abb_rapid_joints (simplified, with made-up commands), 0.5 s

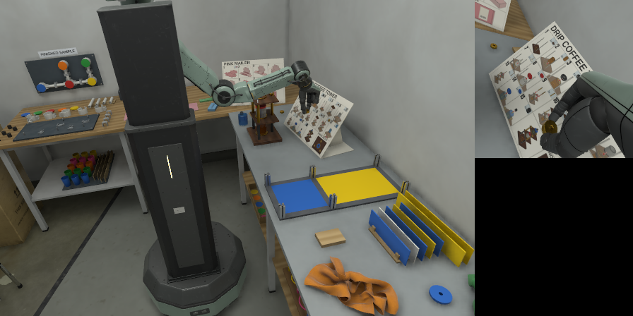R joints 96 36 72 27 -82 -46, 117 -680 211, 0 0 -100, 68 -73 0, 12, tips 20 34 149, 21 75 150, 8 54 76, -14 52 68. Torso joints 726. Base. Camera -1261 -132 885, 83 -11 -54, -18 -98 -7
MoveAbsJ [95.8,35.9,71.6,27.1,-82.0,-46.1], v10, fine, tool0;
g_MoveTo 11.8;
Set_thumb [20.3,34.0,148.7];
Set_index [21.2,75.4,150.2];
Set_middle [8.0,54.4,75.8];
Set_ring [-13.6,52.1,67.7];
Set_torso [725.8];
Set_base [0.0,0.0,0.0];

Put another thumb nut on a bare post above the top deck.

MoveAbsJ [95.9,35.9,71.6,27.2,-82.0,-46.2], v200, fine, tool0;
g_MoveTo 0.0;
Set_thumb [21.5,46.8,145.6];
Set_index [22.8,63.9,146.5];
Set_middle [8.0,54.0,76.0];
Set_ring [-13.5,52.2,67.8];
Set_base [84.6,0.0,0.0];
